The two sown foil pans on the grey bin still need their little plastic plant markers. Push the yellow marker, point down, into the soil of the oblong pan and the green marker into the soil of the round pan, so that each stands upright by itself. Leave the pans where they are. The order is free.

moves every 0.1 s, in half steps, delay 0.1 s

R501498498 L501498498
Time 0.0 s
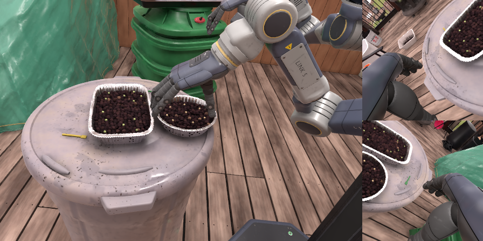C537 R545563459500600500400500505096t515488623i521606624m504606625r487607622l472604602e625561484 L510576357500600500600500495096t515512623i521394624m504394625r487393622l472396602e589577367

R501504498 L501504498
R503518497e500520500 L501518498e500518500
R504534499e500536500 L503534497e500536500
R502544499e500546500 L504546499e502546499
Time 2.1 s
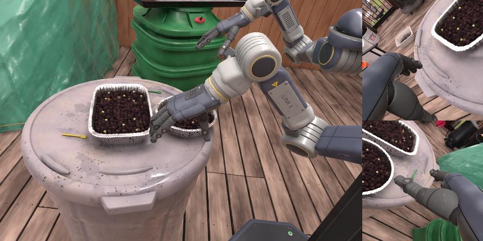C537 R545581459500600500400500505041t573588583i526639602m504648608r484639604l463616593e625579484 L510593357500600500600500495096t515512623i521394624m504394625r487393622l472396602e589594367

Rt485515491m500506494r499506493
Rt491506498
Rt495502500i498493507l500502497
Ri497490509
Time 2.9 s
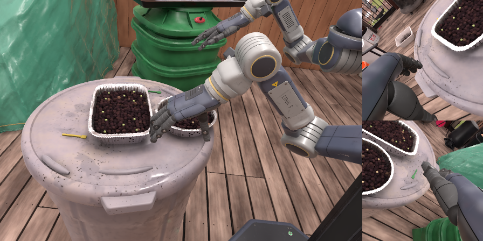C537 R545581459500600500400500505021t556603576i523625614m504654602r482645597l461620589e625579484 L510593357500600500600500495096t515512623i521394624m504394625r487393622l472396602e589594367

Ri499493504
Ri499494503
Ri500494504
Ri500495503
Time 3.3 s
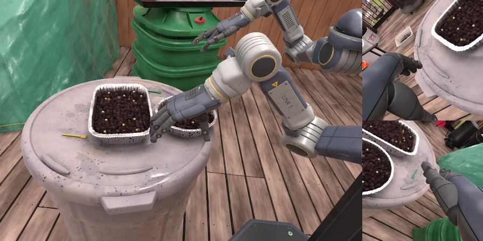C537 R545581459500600500400500505017t555603576i522617619m504654602r482645597l461620589e625579484 L510593357500600500600500495096t515512623i521394624m504394625r487393622l472396602e589594367

Ri500495503
Ri500495503
Ri499492503
hold
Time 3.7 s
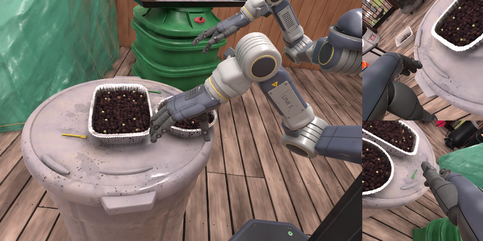C537 R545581459500600500400500505014t556603576i521610623m504654602r482645597l461620589e625579484 L510593357500600500600500495096t515512623i521394624m504394625r487393622l472396602e589594367

R503498497
R505496496i500496502
hold
Ri500498501
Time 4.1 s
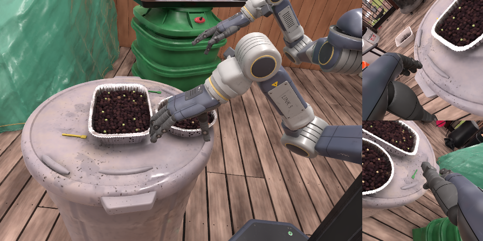C537 R546580459500600500400500505011t556603576i521604625m504654602r482645597l461620589e626579484 L510593357500600500600500495096t515512623i521394624m504394625r487393622l472396602e589595367

Ri500502499
Ri500502499
R498500494 L503500497
R480504481 L518500484
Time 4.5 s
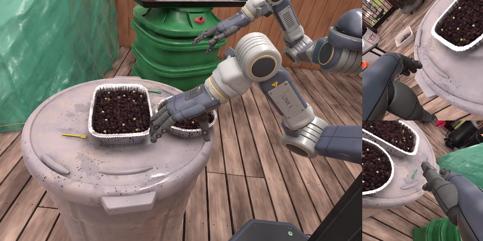C537 R546581459500600500400500505010t556603576i521602625m504654602r482645597l461620589e625579484 L510593356500600500600500495096t515512623i521394624m504394625r487393622l472396602e589595367

R454510466500498500500 L536500468
R436514454501496502500 L546500457
R428516449501494502500 L549500454
R425518445501494502500e427490493 L548498458e516502506
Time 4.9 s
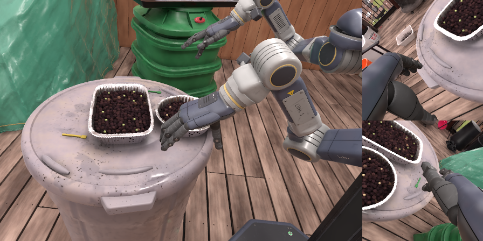C537 R532584450500600500400500502010t556603576i521601626m504654602r482645597l461620589e612577484 L519593348500600500600500495096t515512623i521394624m504394625r487393622l472396602e591598365

R423518444501494502500e428490488 L543498464e520488517
R423518446501492504500e428492484 L527498477e512488513
R423518446501492504500 L510500491
R423518446499492502500
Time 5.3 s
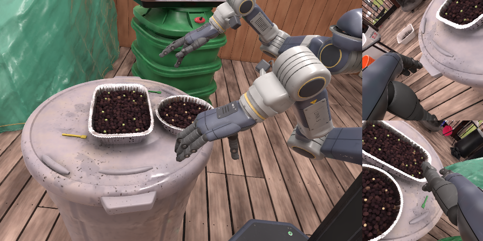C537 R515588439499600500400499496010t556603576i521601626m504654602r482645597l461620589e596575481 L524593343500600500600500495096t515512623i521394624m504394625r487393622l472396602e594597368

R423520444499492502500
R423520444501490504500
R423520446501490504500e437494465
R425520445499492504500e440492462
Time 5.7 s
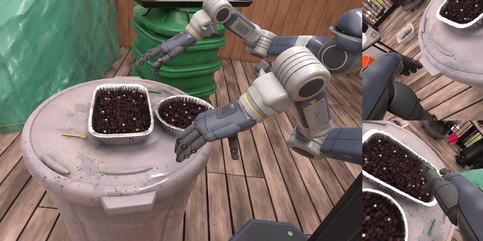C537 R497593427498600500401498489010t556603576i521601626m504654602r482645597l461620589e580574474 L524593343500600500600500495096t515512623i521394624m504394625r487393622l472396602e594597368

R423520446499492504500e441496455
R423520446499490504500e441496451
R423522446499492504500
R424522448501492504500
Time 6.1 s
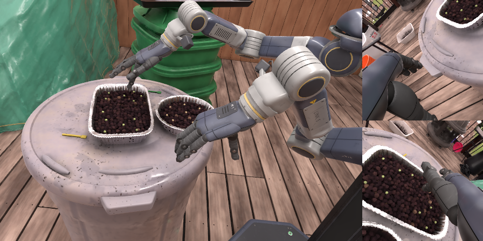C537 R479598415497600499402497483010t556603576i521601626m504654602r482645597l461620589e568573463 L524593343500600500600500495096t515512623i521394624m504394625r487393622l472396602e594597368

R424522448501492502500
R423524446499492502500
R425526445499494504500
R426526447499494504500
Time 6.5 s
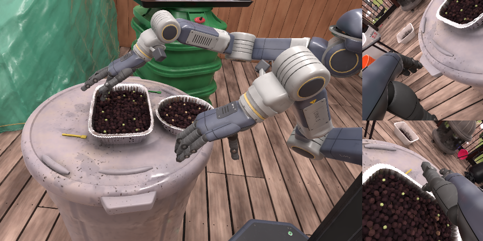C537 R462604404496600499403496477010t556603576i521601626m504654602r482645597l461620588e556572448 L524593343500600500600500495096t515512623i521394624m504394625r487393622l472396602e594597368

R427528451
R437532456501496502500
R449534463
R471522480
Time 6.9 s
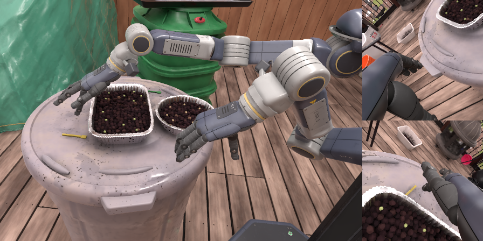C537 R447612394496600499404496474010t556603576i521602626m504654602r482645597l461621588e548569428 L524593343500600500600500495096t515512623i521394624m504394625r487393622l472396602e594597368

R492508494499500504500
hold
hold
hold
